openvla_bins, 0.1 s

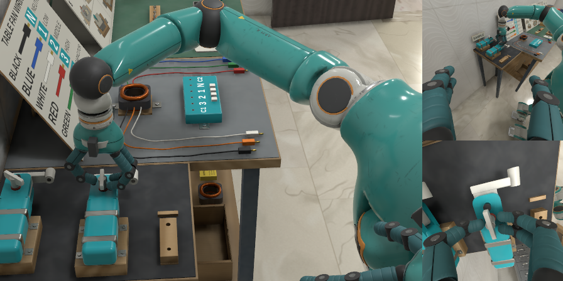R -201 83 1267, 0 80 60, 99 6 -8, 20, tips 0 -22 129, 12 15 131, -12 16 131. L 164 138 783, -67 1 74, 68 -39 62, 126, tips 0 75 145, 12 -74 147, -12 -74 147. Base. Camera 907, 0 -80 -60

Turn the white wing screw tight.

128 128 128 128 128 128 32 128 128 128 128 128 128 128 127 128 128 128 128 128 128 128 255 128 128 128 128 128 128 128 128 128 128 128 128
